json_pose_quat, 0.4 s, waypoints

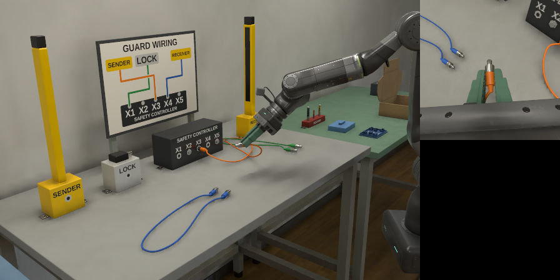R 633 -46 124, 71 22 -67, 29 -96 0, 13. Base. Camera 571 1284 569, 13 -94 -31, -99 -12 -3
{"arm": {"position": [0.633, -0.046, 0.124], "rotation": [0.061, -0.903, -0.134, -0.404], "gripper": 0.013}, "base": [0.000, 0.000, 0.000]}

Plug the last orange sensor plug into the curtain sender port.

{"arm": {"position": [0.635, -0.039, 0.133], "rotation": [0.024, -0.910, -0.055, -0.410], "gripper": 0.000}}
